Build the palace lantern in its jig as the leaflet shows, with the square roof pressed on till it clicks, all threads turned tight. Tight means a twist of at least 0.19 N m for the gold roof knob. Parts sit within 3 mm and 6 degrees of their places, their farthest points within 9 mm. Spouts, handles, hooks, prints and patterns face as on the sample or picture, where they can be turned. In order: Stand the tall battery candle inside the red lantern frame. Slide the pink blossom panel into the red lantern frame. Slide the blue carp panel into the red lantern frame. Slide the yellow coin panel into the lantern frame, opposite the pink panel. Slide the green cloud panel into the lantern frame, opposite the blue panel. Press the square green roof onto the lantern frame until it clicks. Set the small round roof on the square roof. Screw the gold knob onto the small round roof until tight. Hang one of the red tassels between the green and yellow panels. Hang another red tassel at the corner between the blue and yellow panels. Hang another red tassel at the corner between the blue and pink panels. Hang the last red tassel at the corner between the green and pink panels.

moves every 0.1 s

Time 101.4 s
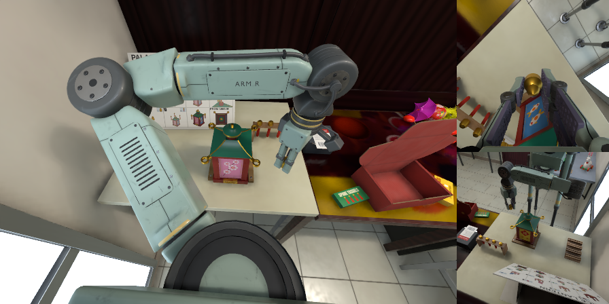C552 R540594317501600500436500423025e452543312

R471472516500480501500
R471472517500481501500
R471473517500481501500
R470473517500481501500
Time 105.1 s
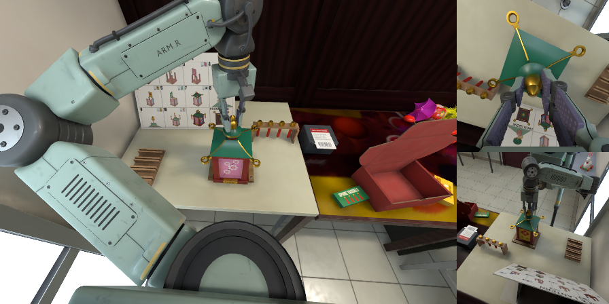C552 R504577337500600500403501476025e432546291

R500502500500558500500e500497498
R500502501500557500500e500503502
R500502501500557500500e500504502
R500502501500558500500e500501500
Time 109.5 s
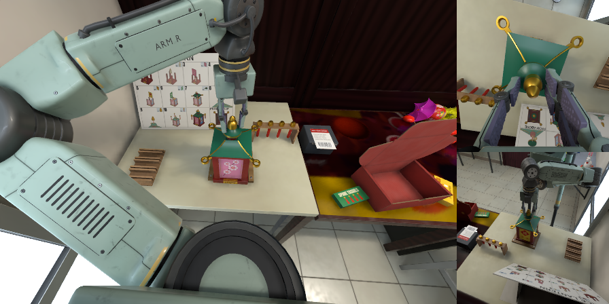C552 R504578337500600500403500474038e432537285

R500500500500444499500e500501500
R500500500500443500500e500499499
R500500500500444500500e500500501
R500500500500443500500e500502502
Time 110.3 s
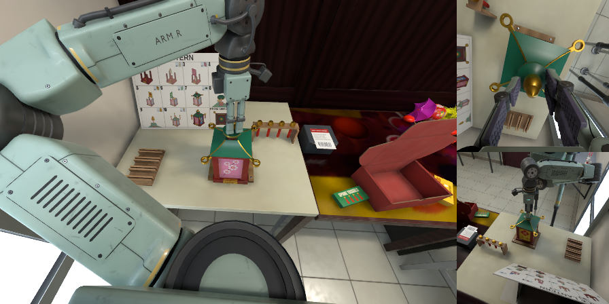C552 R504578337499600500530500405036e434533283

R500499501500488500500
hold
hold
hold
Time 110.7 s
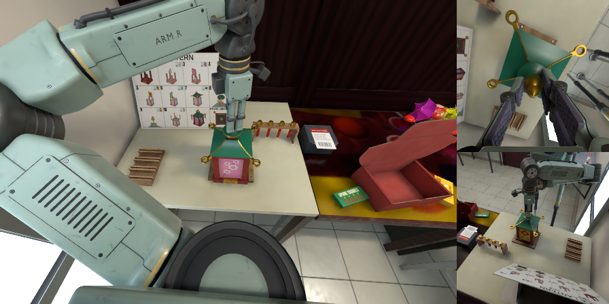C552 R504578337499600500534500406025e434534283

hold
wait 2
R500498499
hold
hold
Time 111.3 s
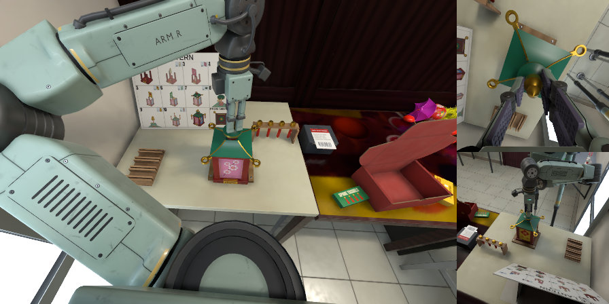C552 R504578337499600500534500406025e434534283

hold
R500498500500523500500
R500499500500546500500
R500499500500557500500
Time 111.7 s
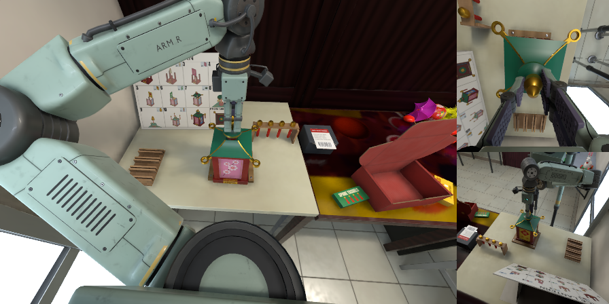C552 R504578337499600500491500400025e432539287

R500499500500556500500e497525516
R500499500500556500500e499511507
R500499500500557500500e500500500
R500499500500556500500e500497498
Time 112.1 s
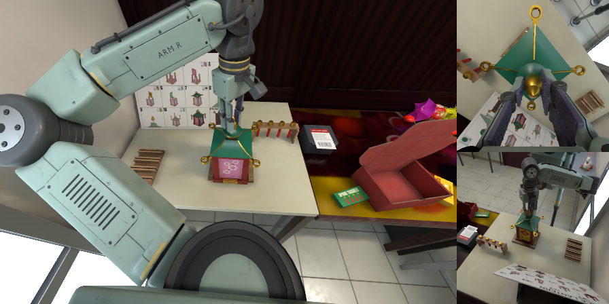C552 R504578337500600501421500439025e431546291

R499499500500557500500e500499499
R499499500500558500500e500500500
R500499500500557500500e500501501
R500499500500556500500e501501502
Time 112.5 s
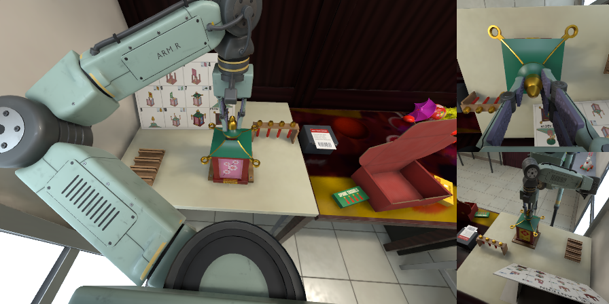C552 R504578337501600501402500518025e431546291

R500499500500557500500e501500501
R500499500500556500500e501497499
R500499500500556501500e501495498
R499499500500557501500e501501502
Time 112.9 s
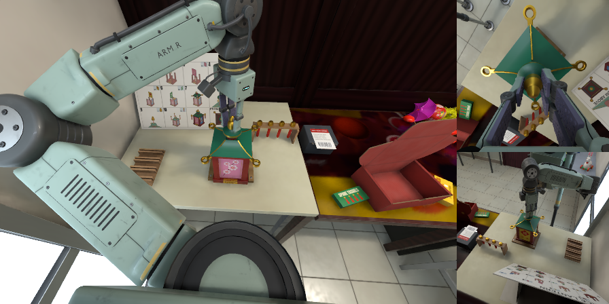C552 R504578337500600500447500585025e431545290

R499499500500557500500e500502501
R500499500500558500500e501499500
R500499499500557501500e501498500
R500499500500556501500e501499501
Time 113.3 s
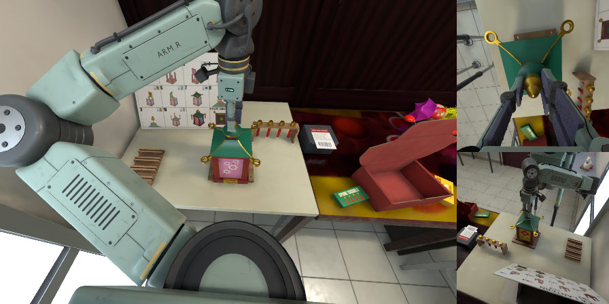C552 R504578337500600500528500596025e431546291

R500499500500556500500e501496499
R500499500500557500500e500500501
R500499500500557500500e501502503
R500499500500557500500e501499500
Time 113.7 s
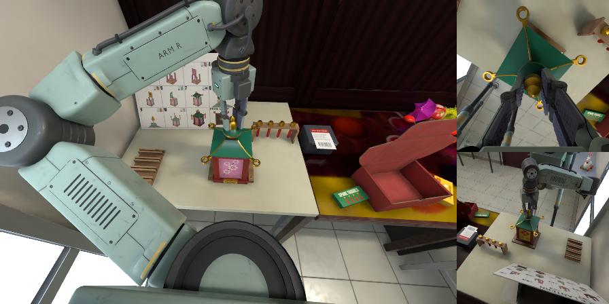C552 R504578337500600500590500544025e431546291

R500499500500556500500e501496498
R500499499500557500500e500498499
R500499499500557500500e500501501
R500499500500557500500e501510508
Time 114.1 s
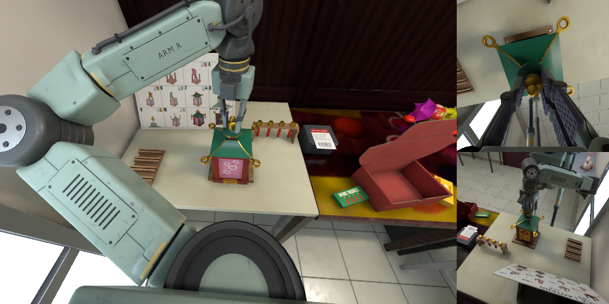C552 R504578337500600500593500462025e431546291

R500499500500552500513e501513509
R500499500500533500500
Re500501501
R500500500500502500500
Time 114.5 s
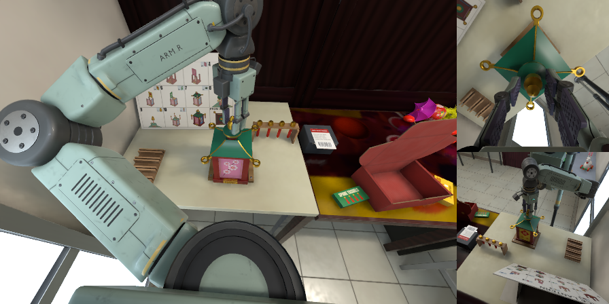C552 R504578337500600500571500429038e432550294

R500500500500496500500
R500500500500477500500e500488492
R500500500500456500500e501476484
R500500499500445500500e502470480
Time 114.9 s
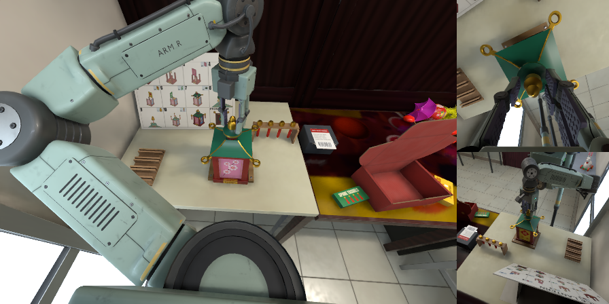C552 R504578337500600500594500465038e432544290

R500500500500443500500
R500500500500443500500e502485490
R500500500500443500500e501495496
R499500500500443500500e500497497
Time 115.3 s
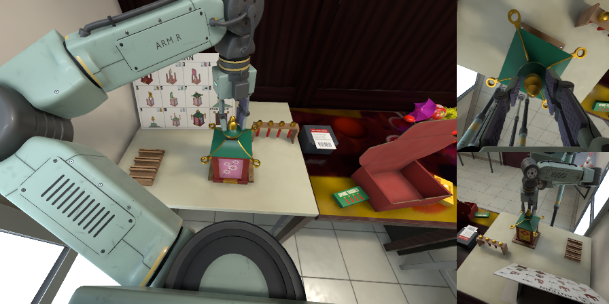C552 R504578337500600500588501547038e433537285

R500500500500444500500e500498498
R500500500500444500500e499501500
R500500500500444500500e499503501
R500500500500445500500e500500499
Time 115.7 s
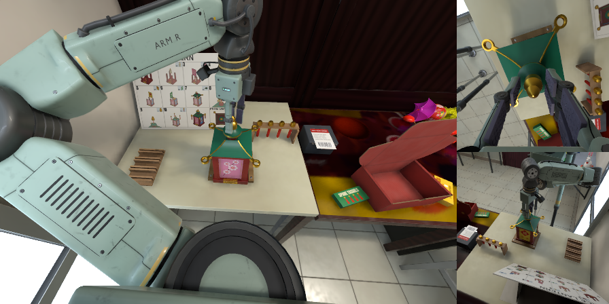C552 R504578337500600499526500597038e433537285

R500500500500444500500e500499499
R500500500500442500500e499501500
R500500500500444500500e499502501
R500500500500443500500e500500500
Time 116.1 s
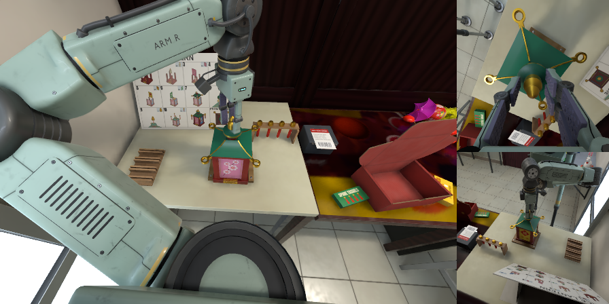C552 R504578337500600500446500584038e432537285

R500500500500443500500e500499499
R500500500500443500500e500501501
R500500500500444500500e500502501
R500500500500444500500e501499500
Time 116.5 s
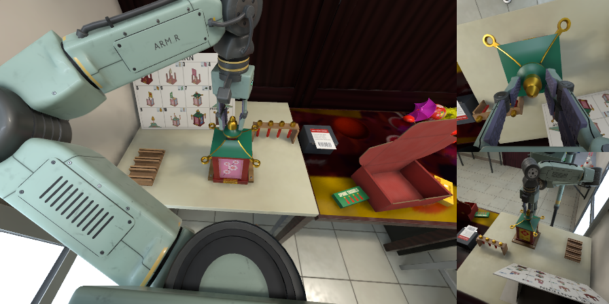C552 R504578337500600500401500515038e432537285

R500500500500444500500e501498499
R500500500500443500500e500501501
R500500500500443500500e500502502
R500500500500444500500e500499500
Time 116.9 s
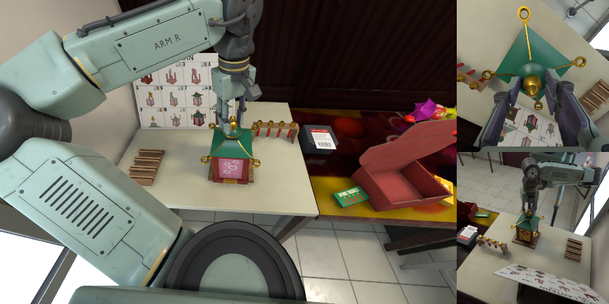C552 R504578337500600500422500437038e432537285

R500500500500443500500e501498499
R500500500500443500500e500501501
R500500500500443500500
R500500500500443500500e502492495
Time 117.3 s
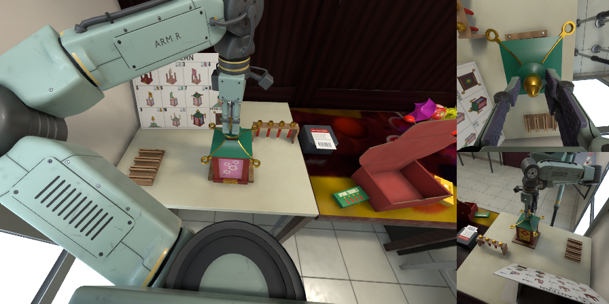C552 R504578337499600500495500400038e433535284

R500499500500448500472e503491494
R500499500500466500500
R500499500
hold
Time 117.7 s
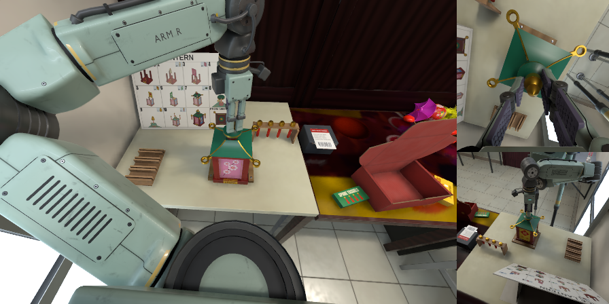C552 R504578337499600500534500406026e434532282

hold
hold
hold
hold
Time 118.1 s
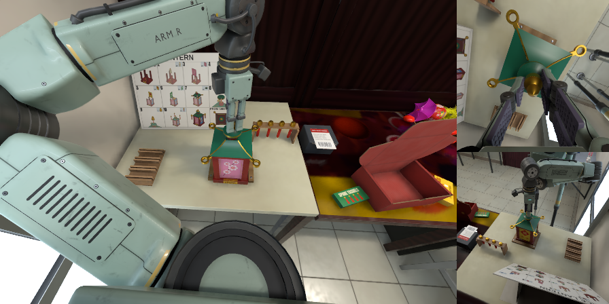C552 R504578337499600500534500406025e434532282

hold
R500501501
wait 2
R500502500500523500500
R500502500500546500500
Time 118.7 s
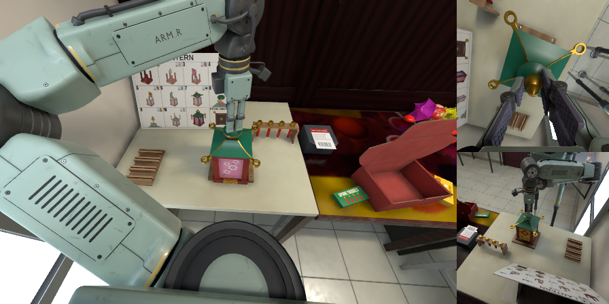C552 R504578337499600500521500402025e433534283

R500502500500555500500
R500502500500556500500e496530519
R500502500500556500500e498515509
R500502500500556500500e498509504
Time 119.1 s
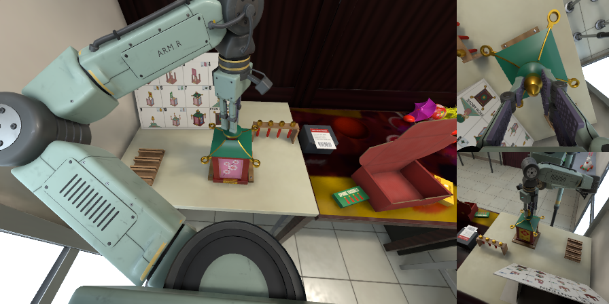C552 R504578337500600501444500417025e432545290

R500502500500558500500e499506503
R500502500500558500500e499501499
R499502500500558500500e499498497
R499502500500556500500e499501499
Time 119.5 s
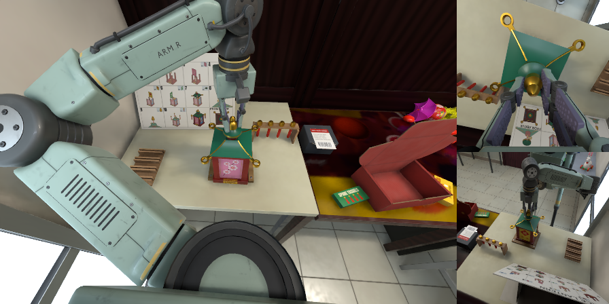C552 R504578337500600501401500487025e431546291

R499503500500556500500e500501500
R499503500500557500500e501501501
R499503500500558500500e500503501
R499503500500557501500e500502501
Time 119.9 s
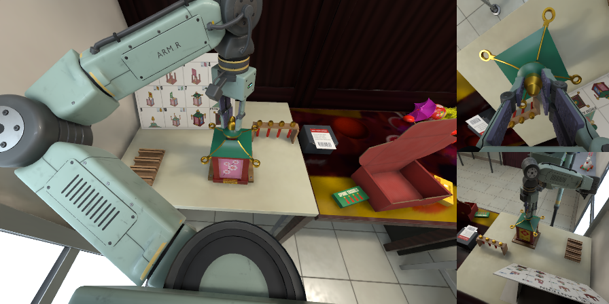C552 R504578337501600500423500564025e431546291

R499503500500558501500e500498499
R499503501500558501500e500502502
R498503501500557501500e500503502
R498503501500557500500e500499499
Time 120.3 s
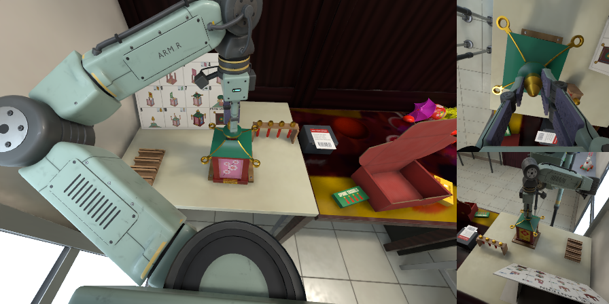C552 R504578337501600500496500600025e431547291

R499503501500557500500e500496497
R499503501500556501500e500499499
R499503501500556500500e500501500
R499503501500557500500e499503501
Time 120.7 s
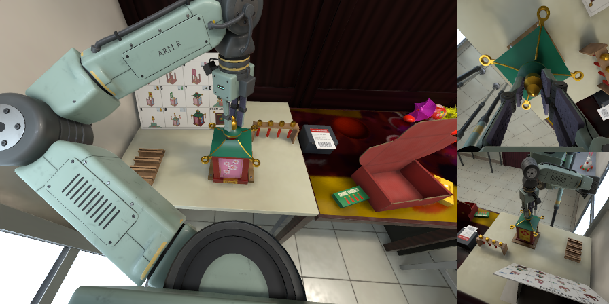C552 R504578337500600499570500571025e432545291

R499503501500558500500e499502501
R499503501500558500500e499501500
R500503501500556500500e500498498
R500503501500557500500e500503501
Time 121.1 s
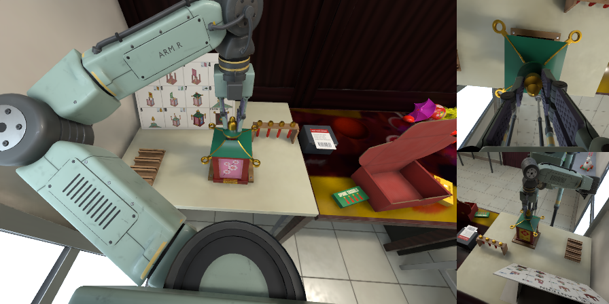C552 R504578337500600499600500495025e432545291

R500503501500557500500e499505502
R500503501500553500500e499512507
R500503500500535500500
hold
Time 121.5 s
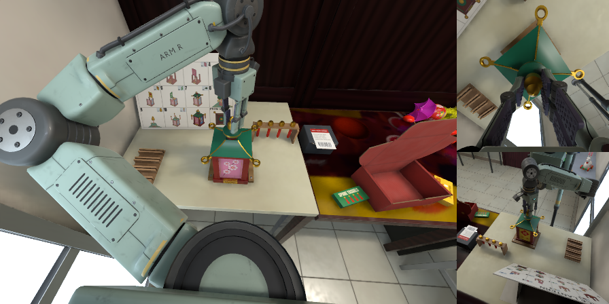C552 R504578337499600500573500432025e432549293

hold
hold
R500503500500500500513
hold
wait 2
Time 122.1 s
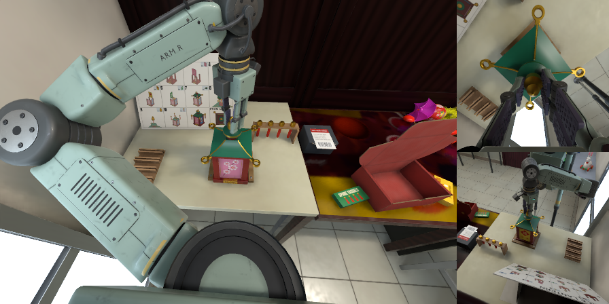C552 R504578337499600500572500431026e432549293

hold
R500501500
hold
hold
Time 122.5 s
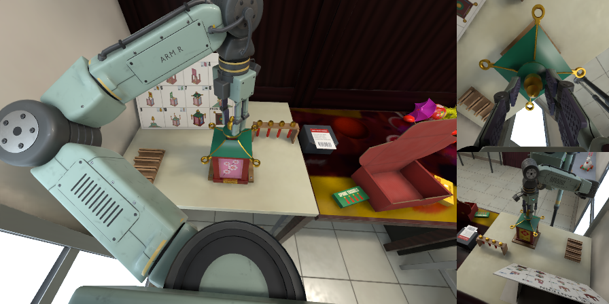C552 R504579337499600500572500431038e431550293

R500500500500488500500e500492495
R500500500500466500500e500481487
R500500500500450500500e501473482
R500499500500444500500
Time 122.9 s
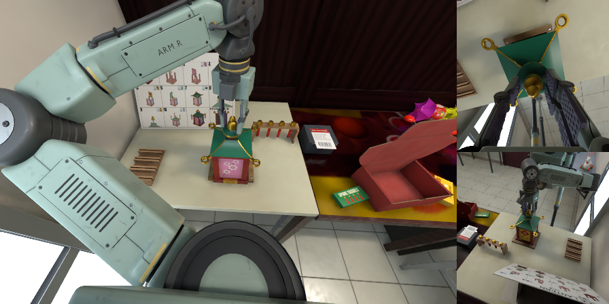C552 R504579337499600499597501477038e432543289

R500500500500444500500e502483488
R500500500501443500500e501493494
R500500500501443500500e500495496
R500500500500444500500e500497498
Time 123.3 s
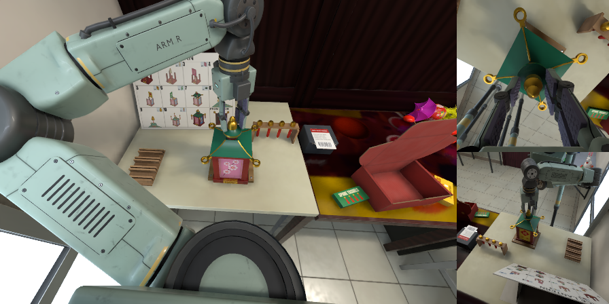C552 R504579337499600500583501556038e432538285

R500500500500443500500e499499498
R500500500500444500500e500499498
R500500500500443500500e499500499
R500500500500443500500e499502501
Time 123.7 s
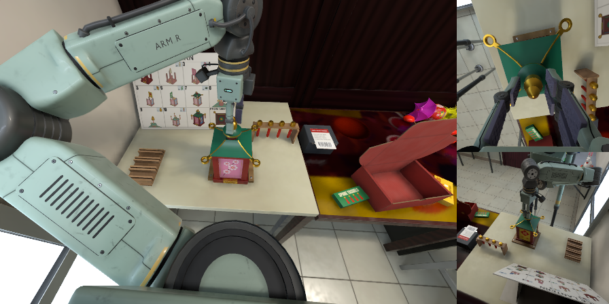C552 R504579337500600499514501599038e433537285

R500500500500443500500e499502501
R500500500500444500500e500500499
R500500500500444500500e500500499
R500500500500443500500e499502501
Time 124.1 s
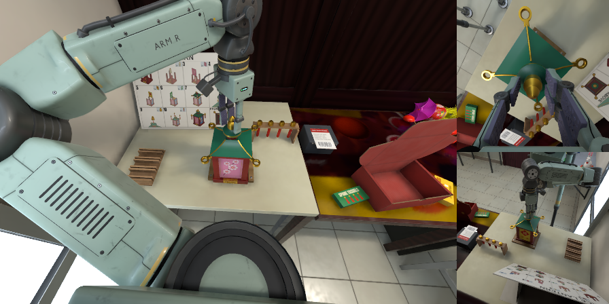C552 R503578337500600500436500577038e432537285

R500500500500443500500e499502501
R500500500500444500500e500500500
R500500500500444500500e500500500
R500500500500443500500e500501501
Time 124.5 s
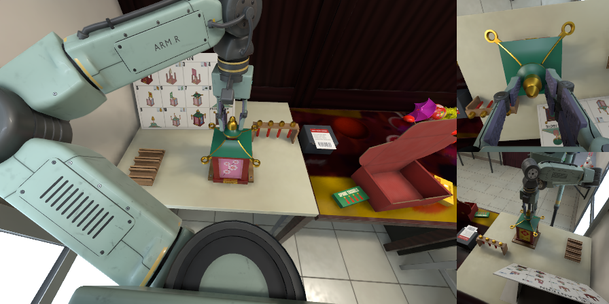C552 R504579337500600500400500504038e432538285

R500501500500443500500e500501501
R500500500500444500500e501499500
R500500500500444500500e501500501
R500500500500444500500e500502502
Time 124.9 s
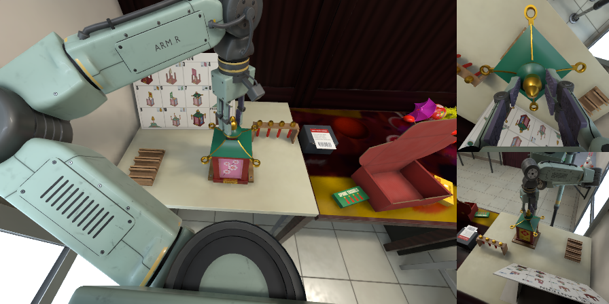C552 R504579337500600500429500429038e432538285

R500500500500444500500e501496498
R500500500500443500500e501495497
R500500500500444500500e503490494
R500500500500444500500e502492495
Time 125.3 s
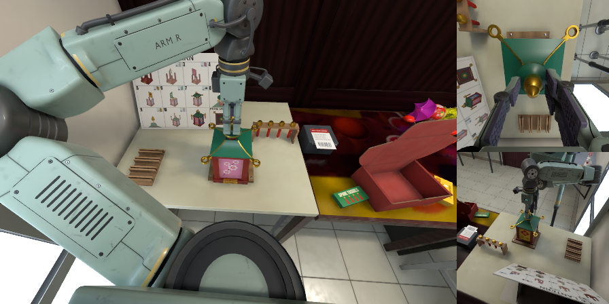C552 R504579337500600500504500400038e433535284

R500500500500456500472
R500499500500478500500
R500499500500494500500
hold
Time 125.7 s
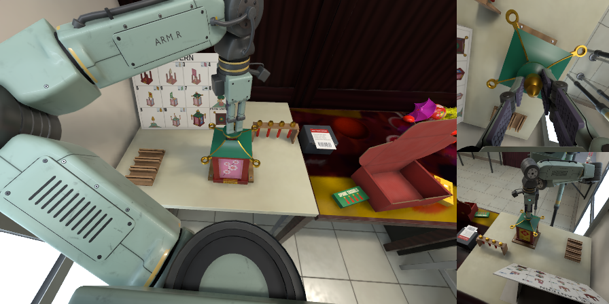C552 R504579337500600500534500406026e434533282

hold
hold
hold
R500500500500523500500
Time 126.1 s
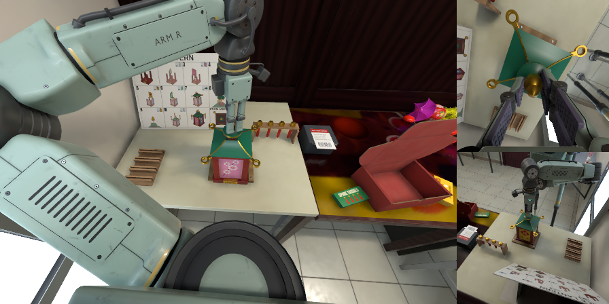C552 R504579337500600500531500405025e434533282

R500501500500546500500
R500501500500555500500
R500501500500557500500
R500501500500558500500e498519511
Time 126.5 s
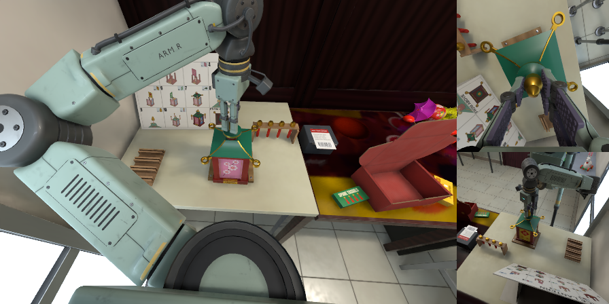C552 R504579337500600501452500413025e431546290

R500501500500556500500e499502500
R500501500500556500500e499498497
R500501500500556500500e499500499
R499501500500557500500e500498498
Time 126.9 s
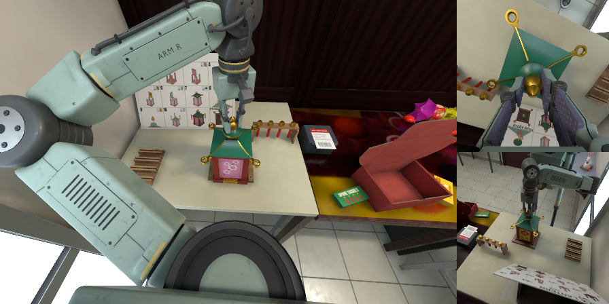C552 R504579337500600501403500477025e431546291

R499501500500557500500e500502501
R499501500500556500500e500504502
R500501500500557501500e500499500
R499501500500557500500e501496498
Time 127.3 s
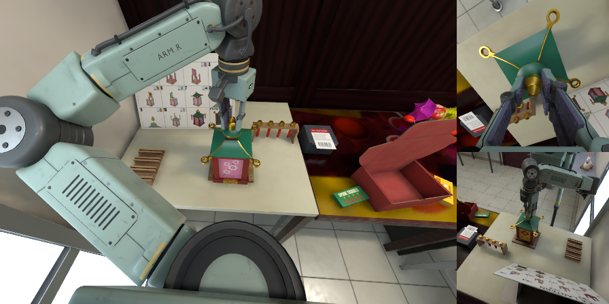C552 R504579337501600500418500557025e431546291

R499501500500552500500e500501500
R499501500500533501500
R499501500500512501500
hold
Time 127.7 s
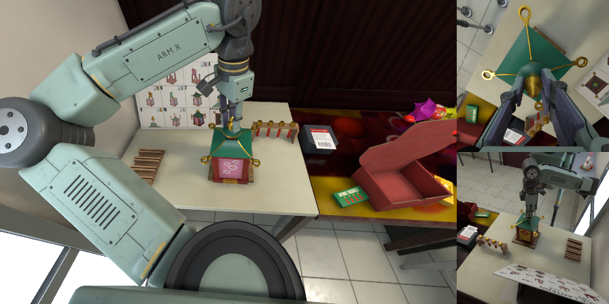C552 R504579337501600500446500584025e431547291

hold
R499501501500523501500e501497499
R499501500500546501500e501495498
R499501501500555500500e500498499
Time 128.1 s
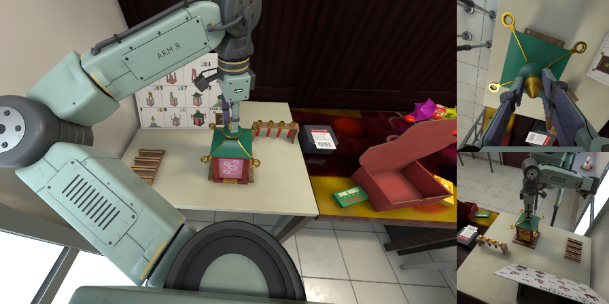C552 R504579337501600499485501599026e431546291

R500501501501557500500e500499500
R500501500501555501500e500500500
R500501500500552501500e500504503
R499501501500534500500
